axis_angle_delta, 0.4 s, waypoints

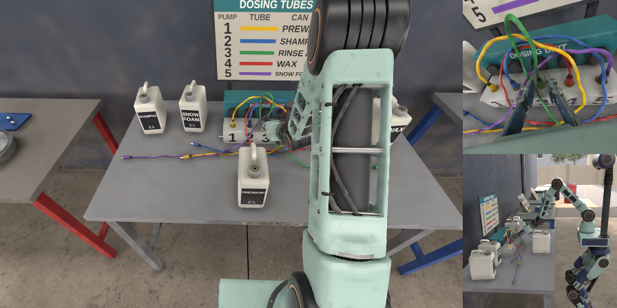R 666 7 879, 83 16 -54, 19 -98 1, 28. Base. Camera -2 137 1450, 66 2 -75, 3 -100 0

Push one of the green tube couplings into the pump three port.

position: -1.9 -0.2 1.2; rotation: -0.17 0.98 0.10 0.3; gripper: 3.0
base: 0.0 0.0 0.0
